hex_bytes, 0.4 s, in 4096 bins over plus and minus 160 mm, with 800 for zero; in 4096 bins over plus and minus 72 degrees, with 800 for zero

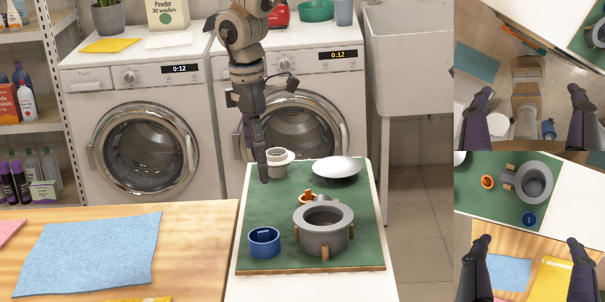R -5 502 1069, 0 100 0, 14 0 -99, 126, tips 0 -74 146, 0 74 147. L 336 419 845, 0 100 0, -41 0 91, 126, tips 0 75 146, 0 -74 147. Base. Camera 711, -5 41 91, 99 11 0

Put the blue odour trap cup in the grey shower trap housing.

7FD7FD87B8037F580F2CC8008B97FF8007357FF800800800800800800000800800800800800800800800800
